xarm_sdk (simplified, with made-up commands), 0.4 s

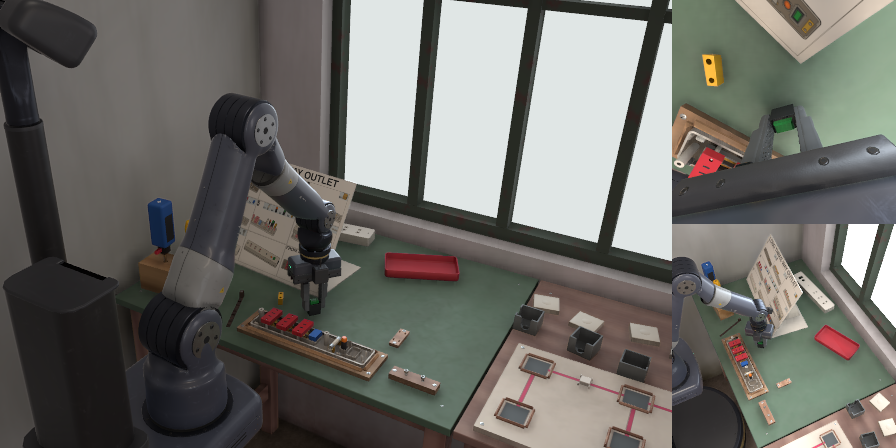R 459 -32 27, 0 0 -100, 79 -62 0, 28. Base. Camera -666 -685 882, 79 42 -45, 48 -87 3
arm.set_servo_cartesian([458.8, -31.6, 27.3, -179.8, -0.1, 51.7])
arm.set_gripper_position(214)
base.move(0.0, 0.0, 0.0)

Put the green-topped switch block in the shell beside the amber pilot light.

arm.set_servo_cartesian([457.3, -33.5, 36.8, -179.8, 0.0, 52.2])
arm.set_gripper_position(168)
